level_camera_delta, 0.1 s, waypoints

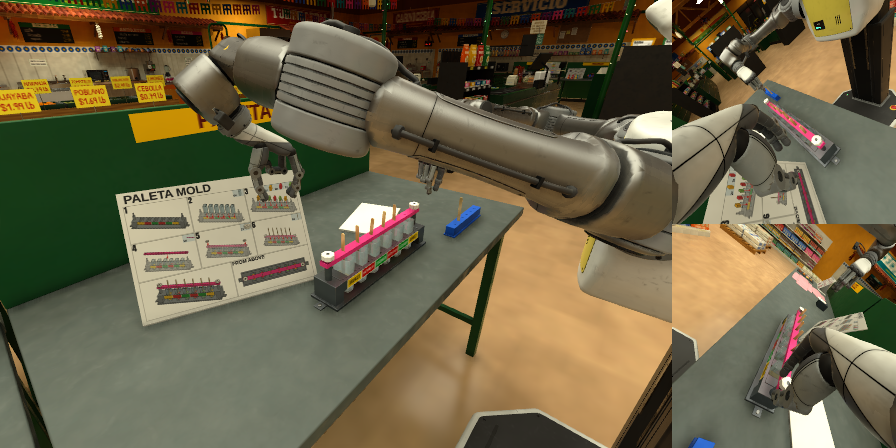R 287 346 940, -3 100 -2, -72 -4 -70, 11, tips 15 31 134, 17 70 135, 7 47 80, -11 43 71. L -122 242 642, 0 100 0, -85 0 -52, 41, tips 14 -22 134, 25 -79 136, 7 -80 135, -11 -43 71. Base. Camera 1328, -1 44 90, 100 1 0

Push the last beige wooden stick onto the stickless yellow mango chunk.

R561512538501494498501t500500500i500500500m500500499r500501500 L500500500500500500499t500500500i500499500m500500500r500500500 B499500500
